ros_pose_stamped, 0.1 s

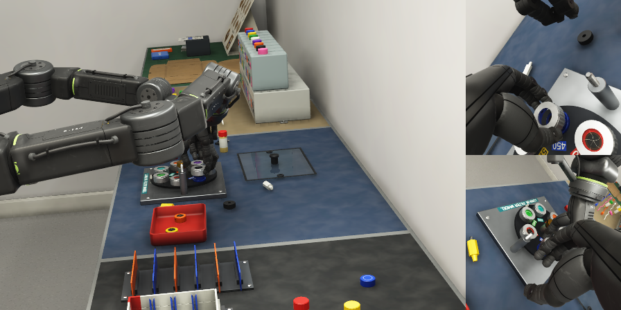R 581 -107 114, 0 0 -100, 18 98 0, 30, tips 12 18 104, 20 61 106, 5 60 105, -8 34 55, -18 33 50. L 629 -4 51, 0 0 -100, -63 78 0, 27, tips 13 -19 104, 19 -59 105, 4 -59 105, -8 -34 48, -18 -35 43. Base. Camera -232 -1489 604, 52 80 -29, 83 -56 -7
right_pose: {position: {x: 0.5813, y: -0.1067, z: 0.1143}, orientation: {x: -0.089, y: -0.996, z: -0.001, w: 0.002}}
right_gripper: {position: 0.0302}
right_thumb: {thumb_x: 0.0123, thumb_y: 0.0176, thumb_z: 0.1045}
right_index: {index_x: 0.0203, index_y: 0.0607, index_z: 0.1056}
right_middle: {middle_x: 0.0053, middle_y: 0.0602, middle_z: 0.1053}
right_ring: {ring_x: -0.0082, ring_y: 0.0343, ring_z: 0.0550}
right_little: {little_x: -0.0180, little_y: 0.0326, little_z: 0.0498}
left_pose: {position: {x: 0.6294, y: -0.0044, z: 0.0508}, orientation: {x: -0.332, y: 0.943, z: 0.001, w: 0.000}}
left_gripper: {position: 0.0275}
left_thumb: {thumb_x: 0.0125, thumb_y: -0.0188, thumb_z: 0.1043}
left_index: {index_x: 0.0193, index_y: -0.0588, index_z: 0.1051}
left_middle: {middle_x: 0.0041, middle_y: -0.0590, middle_z: 0.1050}
left_ring: {ring_x: -0.0080, ring_y: -0.0344, ring_z: 0.0482}
left_little: {little_x: -0.0181, little_y: -0.0346, little_z: 0.0433}
base: {forward: 0.0000, left: 0.0000, turn_left: 0.000}

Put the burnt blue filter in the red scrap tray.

right_pose: {position: {x: 0.5870, y: -0.0939, z: 0.1115}, orientation: {x: -0.089, y: -0.996, z: -0.002, w: 0.002}}
right_gripper: {position: 0.0303}
right_thumb: {thumb_x: 0.0124, thumb_y: 0.0182, thumb_z: 0.1045}
right_middle: {middle_x: 0.0053, middle_y: 0.0612, middle_z: 0.1053}
right_ring: {ring_x: -0.0082, ring_y: 0.0343, ring_z: 0.0553}
right_little: {little_x: -0.0182, little_y: 0.0323, little_z: 0.0498}
left_pose: {position: {x: 0.6297, y: -0.0011, z: 0.0641}, orientation: {x: -0.332, y: 0.943, z: 0.001, w: 0.000}}
left_gripper: {position: 0.0127}
left_thumb: {thumb_x: 0.0160, thumb_y: -0.0503, thumb_z: 0.0918}
left_index: {index_x: 0.0183, index_y: -0.0423, index_z: 0.0996}
left_middle: {middle_x: 0.0051, middle_y: -0.0430, middle_z: 0.0985}
left_ring: {ring_x: -0.0085, ring_y: -0.0350, ring_z: 0.0477}
left_little: {little_x: -0.0177, little_y: -0.0343, little_z: 0.0435}
base: {forward: 0.0001, left: 0.0002, turn_left: 0.000}
